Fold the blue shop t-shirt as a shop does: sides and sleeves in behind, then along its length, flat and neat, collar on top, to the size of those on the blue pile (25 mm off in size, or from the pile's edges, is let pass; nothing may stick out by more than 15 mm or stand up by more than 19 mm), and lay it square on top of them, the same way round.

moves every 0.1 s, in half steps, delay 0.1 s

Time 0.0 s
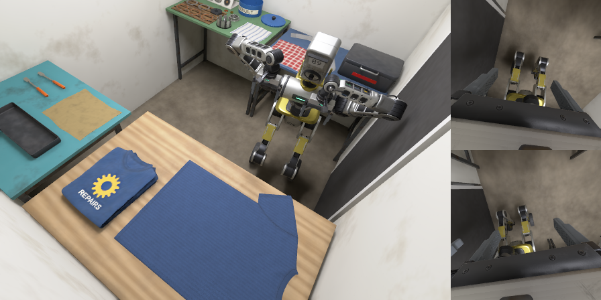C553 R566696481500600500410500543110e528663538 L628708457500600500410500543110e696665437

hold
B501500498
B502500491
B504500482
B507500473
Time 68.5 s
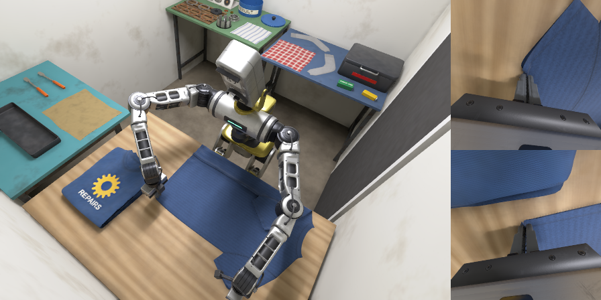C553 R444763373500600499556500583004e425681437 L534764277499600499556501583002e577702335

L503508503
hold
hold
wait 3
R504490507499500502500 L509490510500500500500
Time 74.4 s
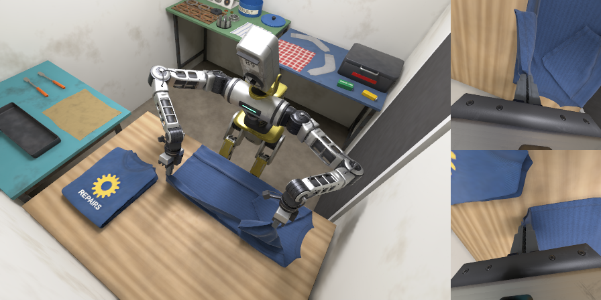C553 R456742391483595475553530579004e443670470 L569727329487597479554525581002e639691372

R484500479 B486500500
R484500479 B487500500
R485500481 B488500500
R487500483 B489500500
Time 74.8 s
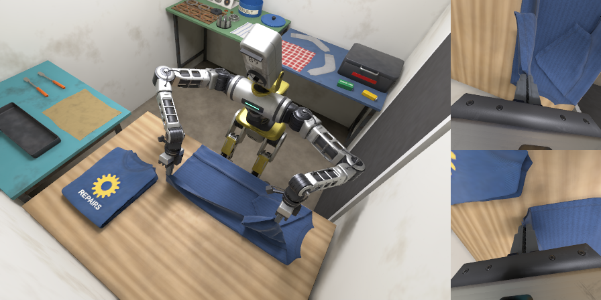C553 R457742391483595475553530579004e447672472 L573727334487597479554525581002e642691377

R490500484 B491500500
R490500486 B492500500
R491500488 B493500501
R494500491 B494500500
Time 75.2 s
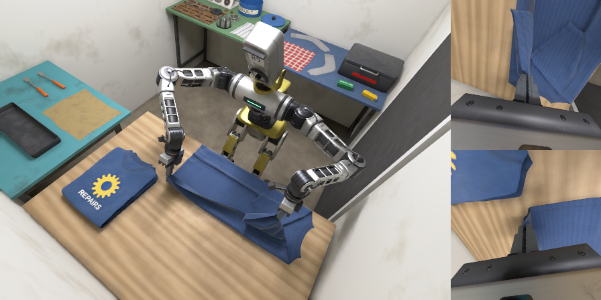C553 R456742391483595475553530579004e450673473 L575727337487597479554525581002e645691380

R494500493 B495500500
R495500495 B496500500
R497500497
R500500498
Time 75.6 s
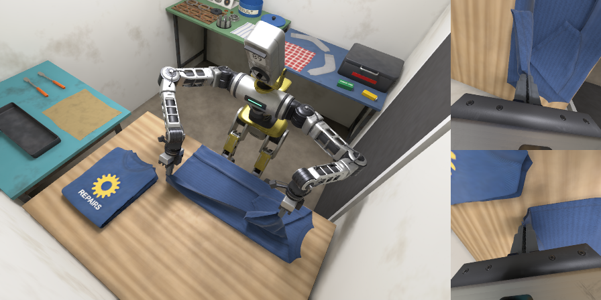C553 R456742391483595475553530579004e452673474 L576727339487597479553525581002e646691382

hold
hold
hold
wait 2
R506506509495500503500 L509512510495500503500
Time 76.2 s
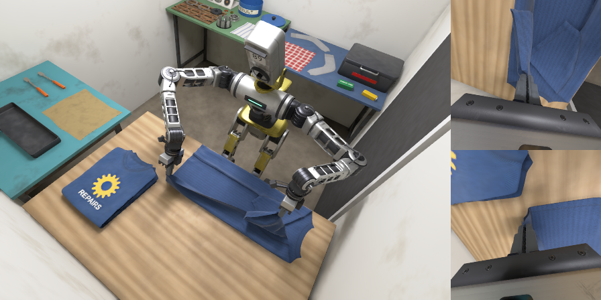C553 R456742391483595475553530579004e452673474 L576727339487597479553525581002e646691382

R513510519491500506500 L516524523489500507500
R516510523489500507500 L519528528488500509500
R516512521489500507500 L519528528490500509500
R516514521489500507500 L519530526490500509500
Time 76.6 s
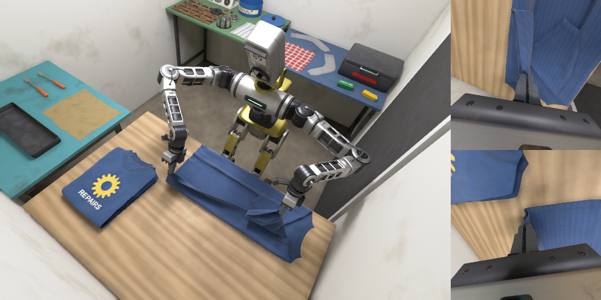C553 R459744394480593470551536578004e450673477 L579731343483595473552532579002e653692387

R516512523490500509500 L519528526488500509500
R514512523490500509500 L519528528488500509500
R514512521489500507500 L519528528490502509500
R514512523489500507500 L517528527489502507500
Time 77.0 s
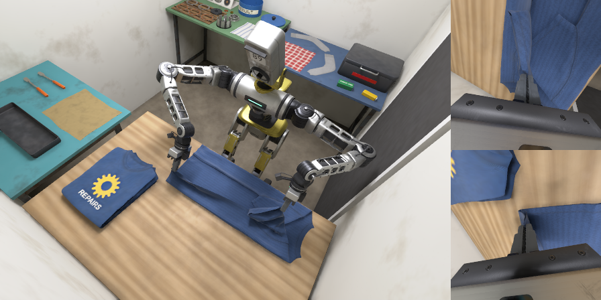C553 R462747399475589462549546574004e448673482 L583737349477591465550542576002e663692395

R516514523489500507500 L517528527489500507500
R513516517491500506500 L516528523490500509500
R510518514493500506500 L513528517492500508500
R507518513493502506500 L510530516491500506500
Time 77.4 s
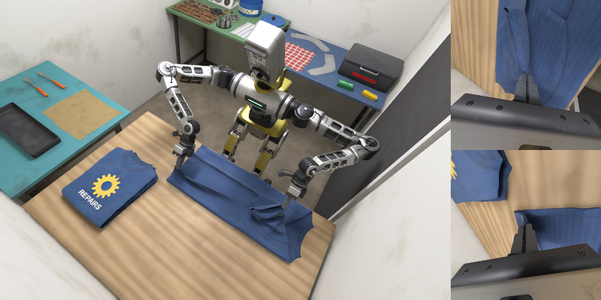C553 R465750404471584455547554570004e447674485 L586743355472586457548551571002e669691404

R507518513493502506500e498506500 L510528516491500506500
R507518513493500506500 L512528516491500506500
R509516510491500506500 L512528516491500506500
R509518512491500506500 L510528516491500506500
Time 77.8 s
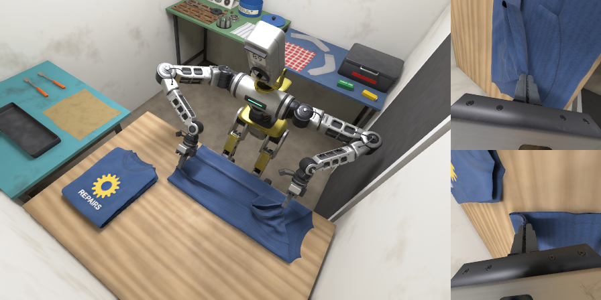C553 R466754406467580451545559567004e446677485 L589749358468581452545558568002e673690409

R509518512493500506500 L510528516491500506500
R507518513493500504500 L512528516491500506500
R507516511493500504500 L512526516491500506500
R504510507 L507516511
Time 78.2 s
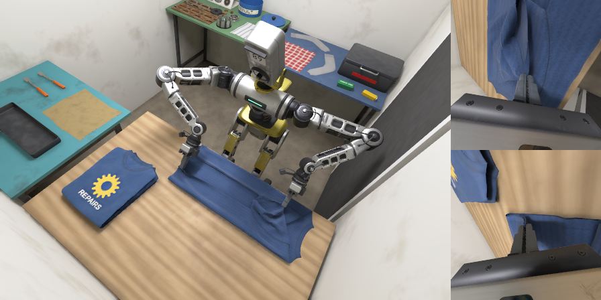C553 R468757409464576446542565563004e445681485 L591756362464576446542565563002e675688413

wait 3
L500500500
hold
hold
R502500501 L501502504
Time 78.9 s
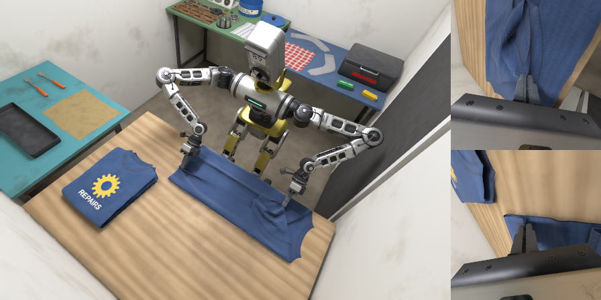C553 R469759410463575445542567562004e445682485 L592758363463574445541567562002e675688414

R505500505 L504504507
R506502507 L507504511
R506502507500500500506 L507502511500500500507
R506500509503500497500 L506500509503500497500
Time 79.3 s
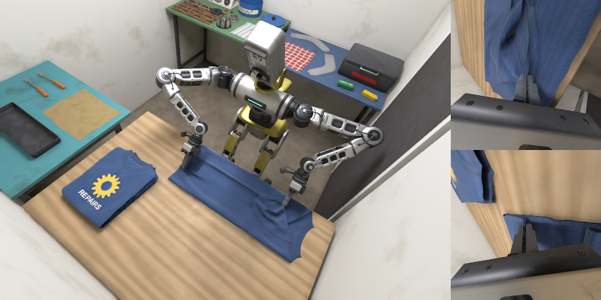C553 R470759411463575445542567562009e445683486 L593758365463574445541567562008e676687415

R506498509507500494508 L506500509509500494508
R506496509511498493500 L504498509510500491500
R506496509511498493508 L504496509511500493509
R506496509511500493500 L506496509511500493500
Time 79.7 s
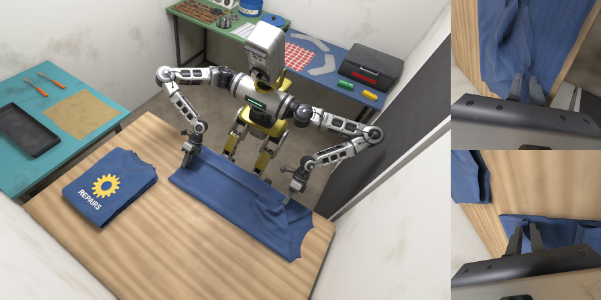C553 R471758413466579449543561566025e445681486 L594758367466579449544561566025e676687415

R506498509511500493500 L506498509510500491500
R509500512513500493500e503486497 L507500513512500491500
R511502518514500490500e504482499 L509500518514500490500
R513502519514500490500 L511500520514500490500
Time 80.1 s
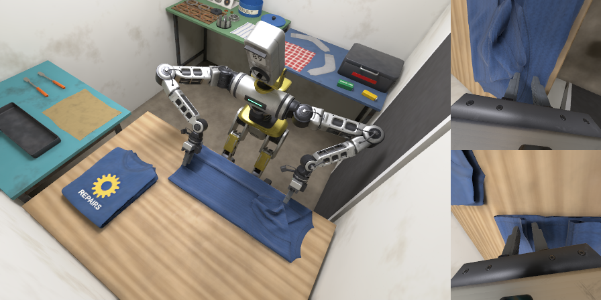C553 R473758415471585456547553571025e445679487 L595758370471585457547552571025e675686415

R513502519516500488500 L511500520514500490500
R515502519516500488500 L511502520514500490500
R513502519516500490500 L511502520516500488500
R513502519516500490500 L511500520516500488500
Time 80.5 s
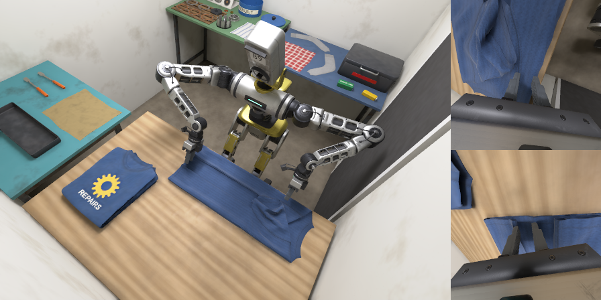C553 R476759420478592466550540576025e446676487 L597758374478591466551541576025e675686415

R513498517514498490500 L511498518516498490500
R511484510515490492500 L504486507515490492500
R508470500515484494500 L496474499514482497500
R507462494516480496500 L493468496516478496500
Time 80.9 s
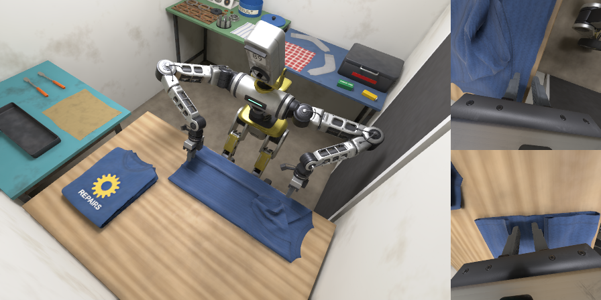C553 R478756423485596476548528583025e446674488 L599756377485596476549528582025e674687412

R505464497514478499500 L492470494514480497500
R501478498508486498500 L495482495508488498500
L498494499
R500500500
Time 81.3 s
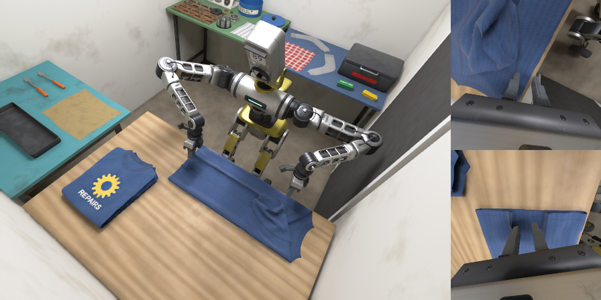C553 R479750422489598482538521590025e447670487 L598751376489598483539520590025e672689408

L500500500500500500500
R502500500500500500514 L497500497502498500495
R512500491504504499500 L481500482506494499500
R522502480507506496528e514490464 L463500466509490496496
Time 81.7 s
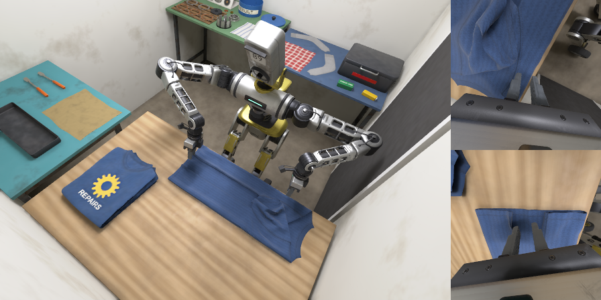C553 R479750422489598483539520590038e447670487 L597750375489598484538519590020e672689407

R527504477507508494500 L454502458511488495500
R527502477507508494515 L452500458511488495496
R530502478507508494500 L455498460509488496500e443518446
R529502476507508494514 L455500460509488494500e442510451
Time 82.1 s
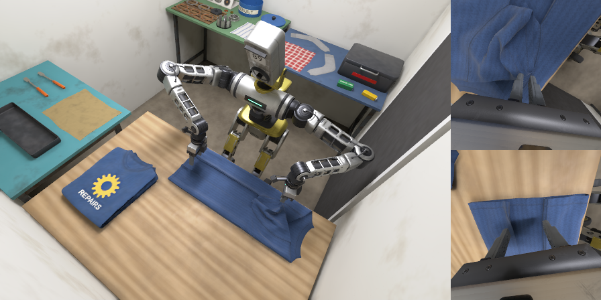C553 R486751417492599490546513588068e452669477 L586750365494600492530509595012e658696391

R527502477507508494500 L460506463509486494500e444512458
R527502477507508494514 L463512466509486496500
R529502476507508494500 L467516467507484496500
R529502476506508492514 L470516470505484495500
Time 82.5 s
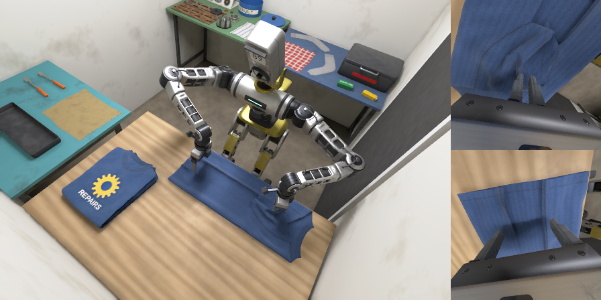C553 R493751412496600496551506586096e456671469 L578753357498600499519502598012e647699383

R528502479506508492500 L479520483503490497500
R526502479507508494500 L493522496
R517502487 L500524502
L500526502
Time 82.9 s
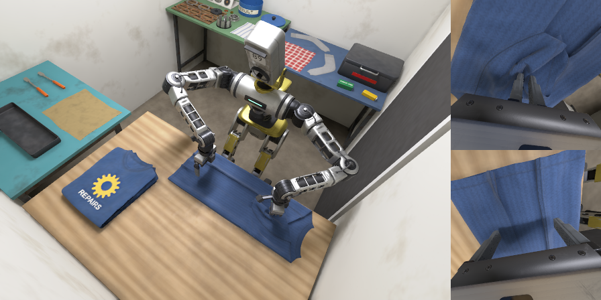C553 R498752408500600500556500583110e459673463 L576757355500600500515500599012e643701381

L499524502
L499522504
L503514512
L505504519
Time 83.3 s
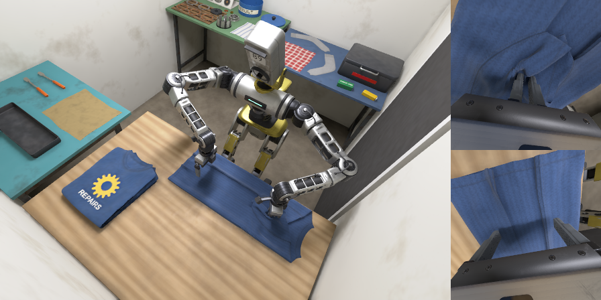C553 R498752408500600500556500583110e459673463 L575762356500600500515500599012e643702381

L503500522
L503502522
L505502521
L505500521
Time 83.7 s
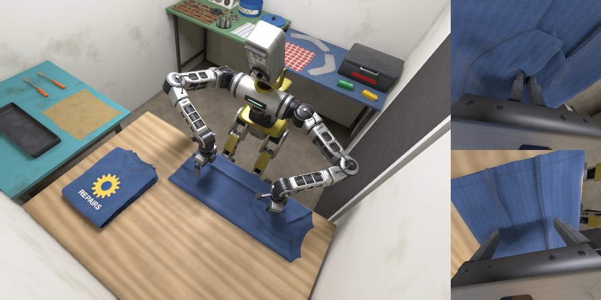C553 R498752408500600500556500583110e459673463 L576762361500600500515500599012e645702382

L503500522
L503500522
L505500521
L505498519500502500500
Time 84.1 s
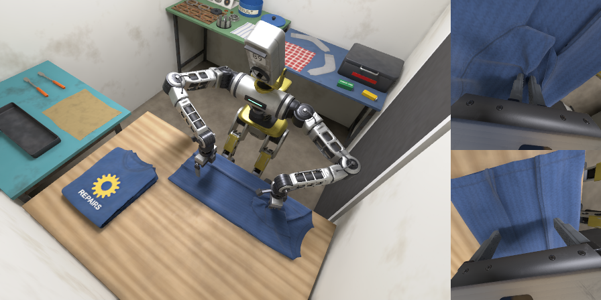C553 R498752408500600500556500583110e459673463 L577762365500600500515500599012e647702383

L502484510500508500500
L501468498500512500500
L500458492500516500500
L500462492502516500500
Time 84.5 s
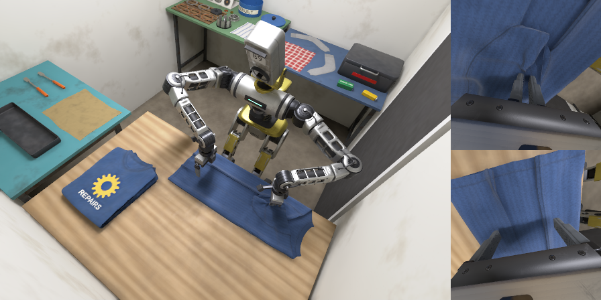C553 R498752408500600500556500583110e459673463 L578757366500600500521500598012e648701384

L500476494
hold
hold
hold
L507500461500506500500
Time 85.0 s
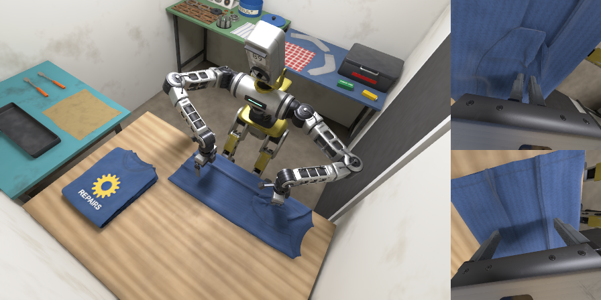C553 R498752408500600500556500583110e459673463 L578753365500600501527500596012e648699383

L516500422498514500500
L520500408498516500500
L518500409500516500500e483494490
L518500409500516500500
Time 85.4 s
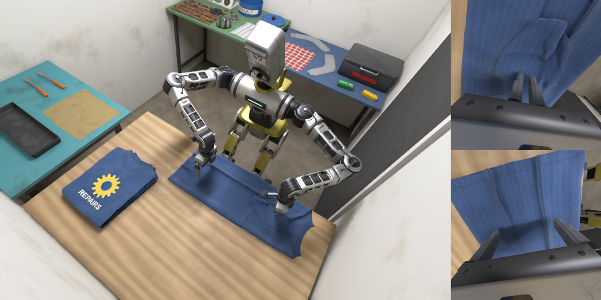C553 R498752408500600500556500583110e459672463 L581753350500600500536500593012e645699382

L520500406498514500500
L520500408498514499500
L518502415498514499500
L511512444498510500500
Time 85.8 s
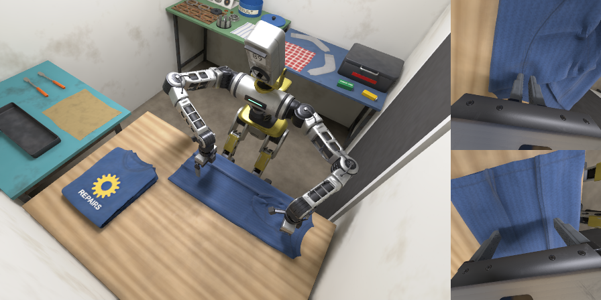C553 R498752408500600500556500583110e459672463 L586753333500600500544500590012e640699379

L504522476
L502528493
L501528496
L501528496
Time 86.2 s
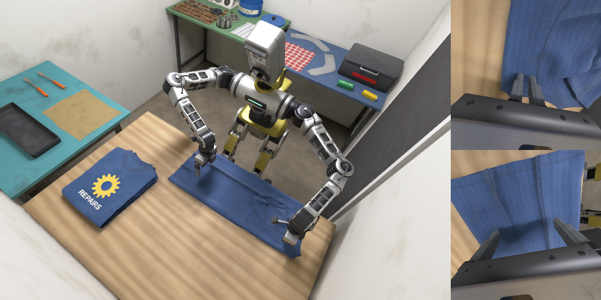C553 R498752408500600500556500583110e459672463 L588758325500600500548500587012e637701378

L500526494
L498516492
L493506489
L491500488
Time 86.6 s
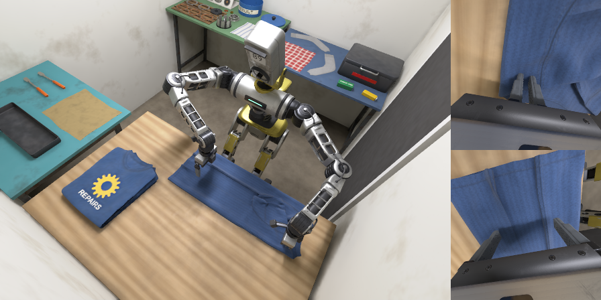C553 R498752408500600500556500583110e459673463 L587762324500600500548500588012e636703378

L491498488
L493500487
L493500487
L491500488
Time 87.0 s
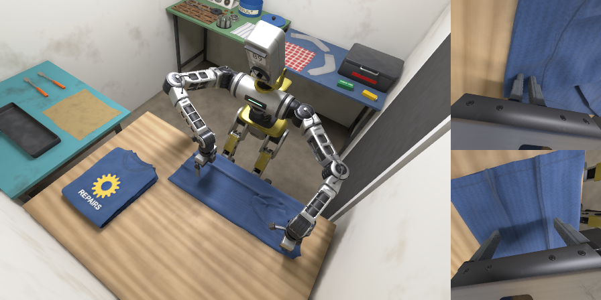C553 R498752408500600500556500583110e459673463 L586762321500600500548500588012e632703377

L491496490
L493482496
L494466500
L495458503
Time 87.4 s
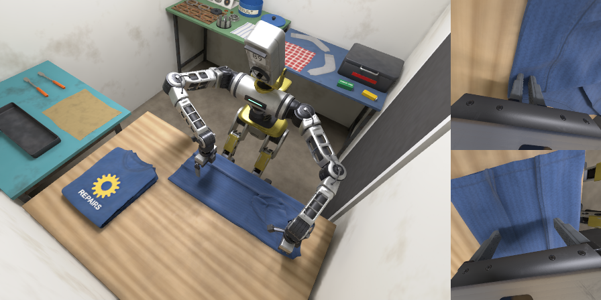C553 R498752408500600500556500583110e459673463 L584761319500600500548500588012e629702376

L494462510500500500517
L490476535500502500500e524486506
L485490565500504500532
L483496581500506500500
